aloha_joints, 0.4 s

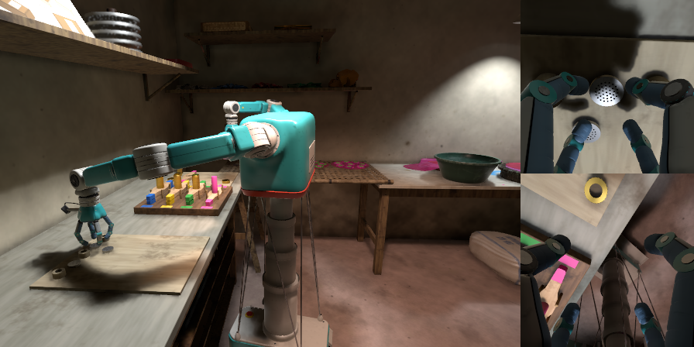R joints 75 88 -59 129 -75 91 63, 343 -328 231, 1 0 -100, -100 7 -1, 87, tips 0 -50 123, 51 0 123, 0 50 123, -50 0 123. L joints 65 62 -74 62 -88 76 -20, 539 468 41, -1 0 -100, 85 -53 -1, 48, tips 0 31 123, 31 0 123, 0 -31 123, -31 0 123. Torso joints 474. Base. Camera -246 1202 499, 26 -93 -25, -96 -27 -1
[1.130, 1.085, -1.284, 1.079, -1.527, 1.319, -0.351, 0.38, 0.000, 0.031, 0.123, 0.031, 0.000, 0.123, 0.000, -0.031, 0.123, -0.031, 0.000, 0.123, 1.305, 1.545, -1.021, 2.249, -1.310, 1.590, 1.091, 0.69, 0.000, -0.050, 0.123, 0.051, 0.000, 0.123, 0.000, 0.050, 0.123, -0.050, 0.000, 0.123, 0.474, 0.000, 0.000, 0.000]

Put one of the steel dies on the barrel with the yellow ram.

[1.129, 1.076, -1.284, 1.062, -1.528, 1.317, -0.359, 0.38, 0.000, 0.031, 0.123, 0.031, 0.000, 0.123, 0.000, -0.031, 0.123, -0.031, 0.000, 0.123, 1.306, 1.541, -1.022, 2.245, -1.310, 1.595, 1.093, 0.69, 0.000, -0.050, 0.123, 0.051, 0.000, 0.123, 0.000, 0.050, 0.123, -0.050, 0.000, 0.123, 0.474, 0.000, 0.000, 0.000]
